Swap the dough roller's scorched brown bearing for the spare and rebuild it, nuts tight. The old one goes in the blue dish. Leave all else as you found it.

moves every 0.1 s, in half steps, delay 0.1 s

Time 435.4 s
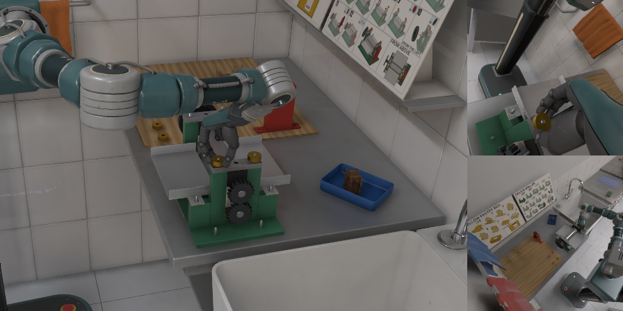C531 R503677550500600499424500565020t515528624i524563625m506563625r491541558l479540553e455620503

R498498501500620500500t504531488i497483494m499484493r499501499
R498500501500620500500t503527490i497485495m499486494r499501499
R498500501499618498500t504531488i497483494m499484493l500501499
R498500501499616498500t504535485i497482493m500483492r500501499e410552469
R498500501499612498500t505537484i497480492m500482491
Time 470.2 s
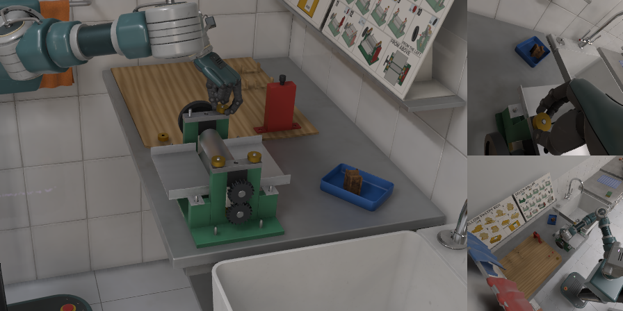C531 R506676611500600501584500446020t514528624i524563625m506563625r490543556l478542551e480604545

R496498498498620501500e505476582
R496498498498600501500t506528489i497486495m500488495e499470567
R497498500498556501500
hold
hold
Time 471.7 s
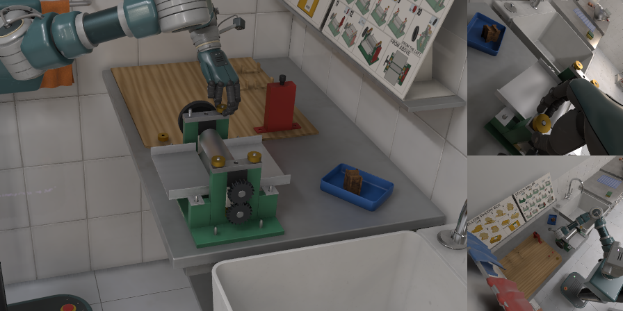C531 R506676611500600500560500420030t514523624i524567625m507568625r490543556l478541551e480597555

R497500502500388500500t501500500r500499503l501499505
R498500504502388499500t501501501r500500502l500500503e472538385
R497498502503388500500r500500502l500500503
R497498502503390500500r500500502
R497498502504396499500r500500502e456534410
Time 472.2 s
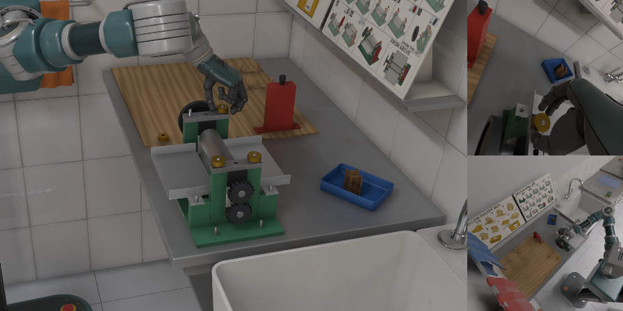C531 R506676610499600499600501506033t515522624i524571625m507571625r490541562l478540557e473602530

R497500502503402500500r500500502l501500501
R497498502503414500500r500500502
R500498503503422500500l500500501
R500498503504428499500r500499501
R500498503504428499500e499546483
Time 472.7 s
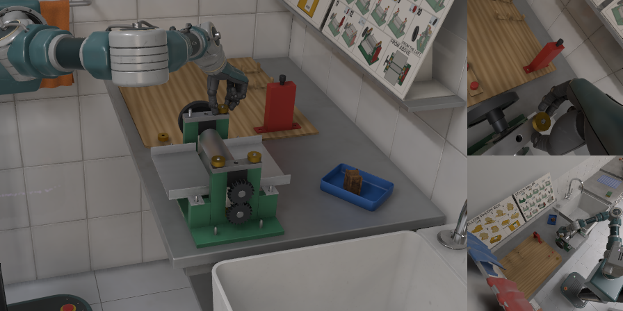C531 R506676610500600499563501577033t515523625i524571625m507571625r490541565l479539559e465608516

R498498501502428499500e509562493
R497500500500424500500e517570502
R498498501500412500500e527568522
R497500502500400500500
R497500502502392499500
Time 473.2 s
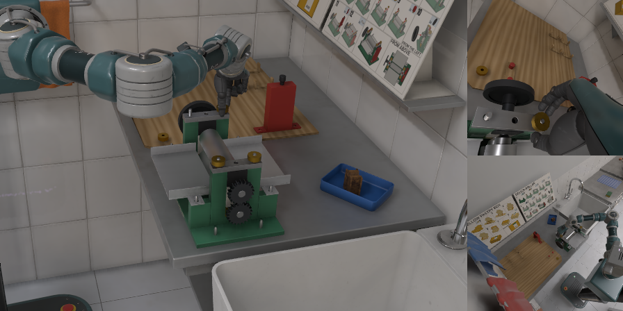C531 R506676610500600499501501600033t515523625i524571625m507571625r490540566l478539560e469622516

R497498502502388499500
R494500502500388500500
R496500501500388500500e545502594
R496500501500388500500e539488596
R497498500499386498500
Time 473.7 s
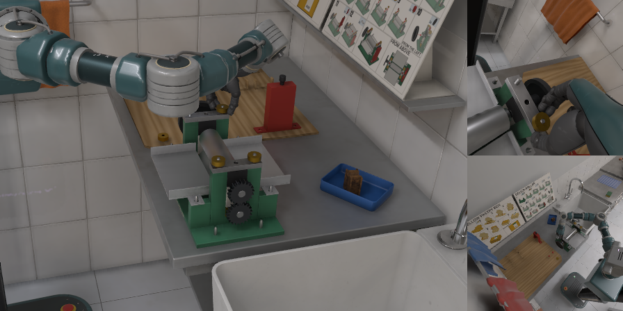C531 R506676611500600501418499557033t515523625i524571625m507571625r490540566l478539560e480627535

R497500500496386498500e525484594
R498500501496388498500e516460586
R498498501498388497500e507432578
R499496498499392498500e501432563
R498498497497428500500
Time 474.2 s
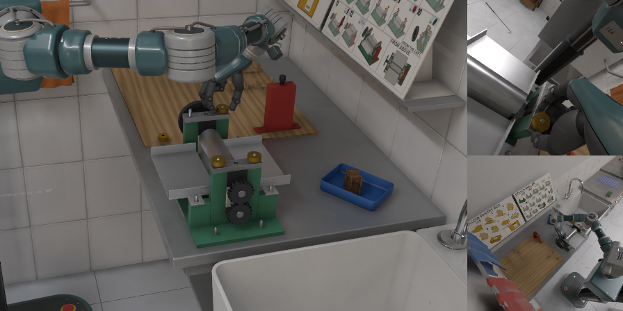C531 R506676611499600502407500463033t515523625i523571625m507571625r490540566l478539560e485619556

R499498498497470500500e498482517
R499500498499494498500
hold
hold
Rt500503500i500498500m500498500
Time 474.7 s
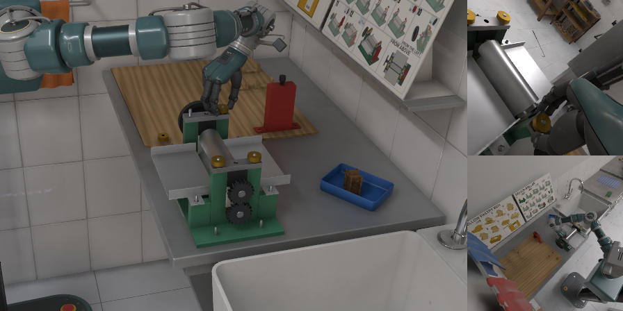C531 R506676610499600500424500435033t515523625i523571625m507571625r490540566l478539560e485613561

Rt500506500i500495500m500495500
hold
Rt500500499i500495500m500495500
Rt500499499i500495500m500495500
Ri500495500m500495500
Ri500499500m500499500
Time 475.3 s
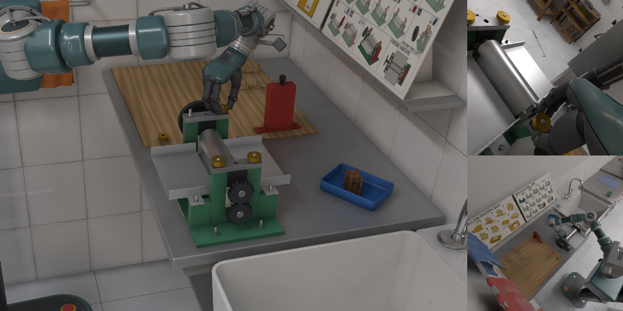C531 R506676611499600500424500435025t515524624i524565626m507565625r490540566l478539560e485613561

Rt501511498i499497498m499497498r500500499l501500499
Rt502522494i499492497m499492496r500500497l501500497
Rt503529490i498487495m499487494
R498498501500502500500t503527491r500500497l501500497
R497498500499524498500i498486495r500500497l501500497
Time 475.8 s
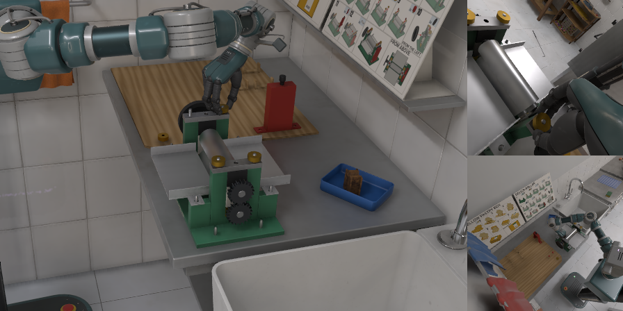C531 R506676611499600500424500435021t515527623i524563625m506563625r490540563l479539557e485613561

R497498502499552498500
R497498502500584500500r500500497l500500498e498510468
R497498502500604500500r500501497l500500498
R498498501500616500500e488506429
R498498501500618500500
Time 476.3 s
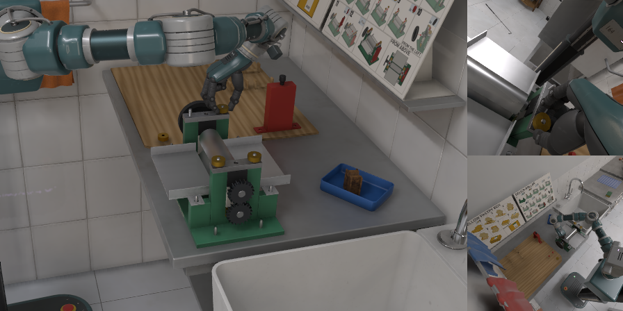C531 R506676611500600500402500482020t514528624i524563625m506563625r490540559l479539554e485615554

R498498501499620498500r499501498l500501499e472500405
R498498501500620497500
R498498501500620497500e454492399
R498498501502618499500r500501499l500501499e450482410
R498498501502612499500
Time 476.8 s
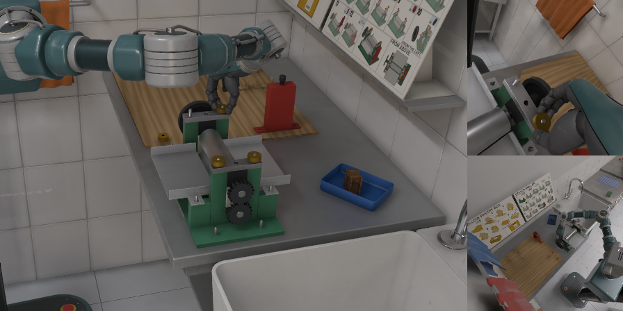C531 R506676611500600499436501577020t514528624i524563625m506563625r490541557l479540552e477615531

R498498501502604499500
R498498501502592499500e462466461
R498498501500578500500
R498498501499566498500
R498498501499562498500
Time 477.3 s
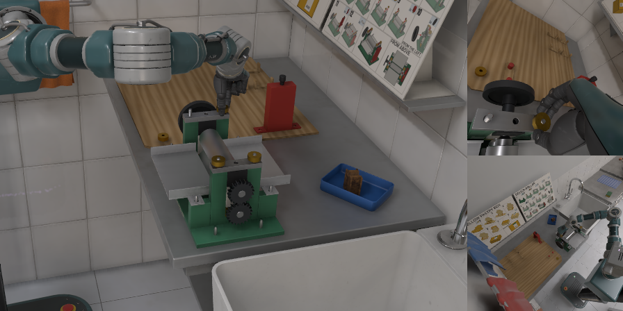C531 R506676611500600500517500598020t515528624i524563625m506563625r490542556l478541551e466606518

R498498501500562500500e490474500
R498498501498562501500e499502496
R498500501498564501500e507526492
R498500501499566498500e513536497
R498498501499580498500e525548509
